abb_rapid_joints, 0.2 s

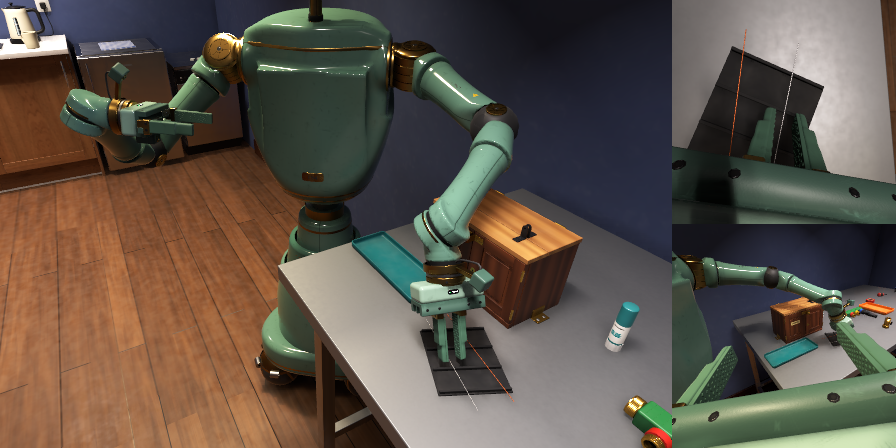R joints 47 32 -10 99 -90 105 -91, 459 -149 1168, -14 99 -9, 98 15 16, 110. L joints 86 39 -97 64 -136 65 44, 675 354 880, 45 18 -88, 40 -92 2, 20. Torso joints 324. Camera 1214 256 1450, -84 -15 -53, -18 98 0
T_ROB_R: MoveAbsJ [46.9,32.0,-9.6,98.8,-90.2,104.6,-91.0], vmax, fine, tool0;
T_ROB_R: g_MoveTo 110.0;
T_ROB_L: MoveAbsJ [85.7,38.8,-96.8,64.5,-135.9,65.5,43.6], vmax, fine, tool0;
T_ROB_L: g_MoveTo 19.8;
Set_torso [324.4];

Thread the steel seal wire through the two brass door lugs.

T_ROB_L: MoveAbsJ [84.6,38.4,-96.6,63.6,-136.2,64.2,44.2], vmax, fine, tool0;
